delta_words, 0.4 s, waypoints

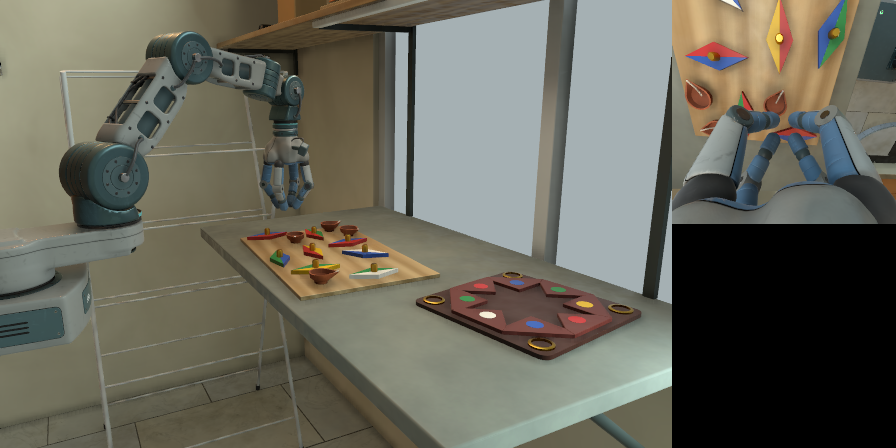R -122 257 1300, -1 100 -1, -96 -1 27, 23, tips 0 -21 157, 21 0 158, 0 21 158, -21 0 158. Base. Camera 368, 0 23 97, 100 2 0

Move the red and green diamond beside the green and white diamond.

R right 61 down 42 away 56 tipaway 1 cw 1 close 1t500500500i500500500m500500500r500500500
